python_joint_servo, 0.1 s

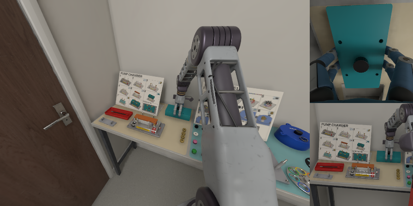R joints 21 43 88 0 48 -160, 869 -224 38, 0 0 -100, -76 65 0, 92, tips 18 -55 147, 18 53 147, -18 53 147, -18 -54 147. Torso joints 410. Base. Head -18 33. Camera 297 162 541, 80 -26 -54, -31 -95 0
arm.servo_j([0.363, 0.757, 1.543, -0.004, 0.840, -2.799])
arm.gripper.move(0.092)
arm.move_thumb(0.018, -0.055, 0.147)
arm.move_index(0.018, 0.053, 0.147)
arm.move_middle(-0.018, 0.053, 0.147)
arm.move_ring(-0.018, -0.054, 0.147)
torso.move(0.410)
base.move(0.000, 0.000, 0.000)
head.move(-0.319, 0.574)

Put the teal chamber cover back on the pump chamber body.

arm.servo_j([0.363, 0.723, 1.533, -0.004, 0.882, -2.800])
arm.gripper.move(0.077)
arm.move_thumb(0.018, -0.033, 0.147)
arm.move_index(0.018, 0.017, 0.143)
arm.move_middle(-0.018, 0.017, 0.143)
arm.move_ring(-0.018, -0.016, 0.143)
head.move(-0.316, 0.574)
